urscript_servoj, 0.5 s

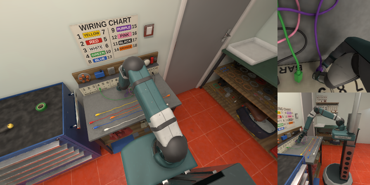R joints -10 59 95 -18 -131, 722 82 49, 90 -30 -30, -7 60 -80, 0, tips 19 38 124, 16 57 125, 6 45 62. Torso joints 705. Base. Camera 7 150 828, 57 -19 -80, -32 -95 0
servoj([-0.1751, 1.0237, 1.6653, -0.3114, -2.2840])
rq_move(255)
set_thumb([0.019, 0.038, 0.124])
set_index([0.016, 0.057, 0.125])
set_middle([0.006, 0.045, 0.062])
set_torso([0.705])
set_base([0.000, 0.000, 0.0000])

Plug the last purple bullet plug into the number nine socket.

servoj([-0.1862, 0.9665, 1.7669, -0.3752, -2.2789])
rq_move(237)
set_thumb([0.019, 0.031, 0.124])
set_index([0.015, 0.063, 0.126])
set_base([0.001, 0.000, -0.0005])
